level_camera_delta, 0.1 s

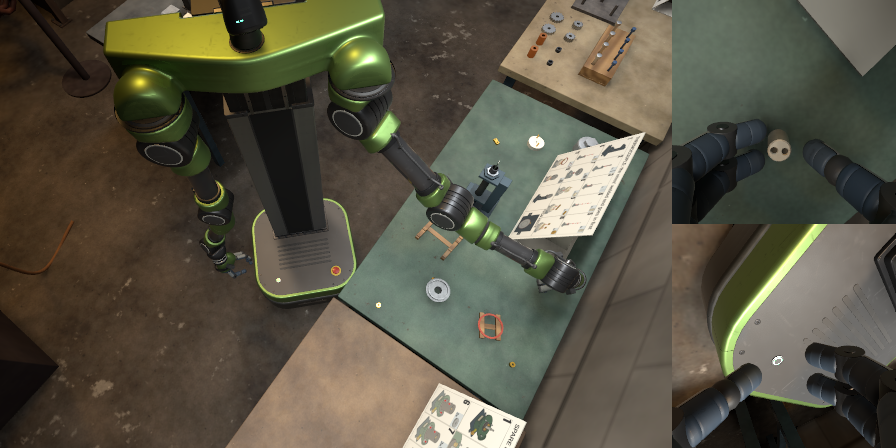R -424 1666 531, 52 84 13, 44 -40 81, 29, tips 0 -24 145, 12 23 147, -12 23 146. L 667 1274 333, 7 99 10, 100 -7 6, 24, tips 0 22 145, 12 -20 146, -12 -20 146. Base. Camera 2042, -2 92 40, 100 2 0

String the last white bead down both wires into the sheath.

R500500500500500500499i500500500m500500500 L500506500500500500499t500500500i500500500m500500500 B500500500
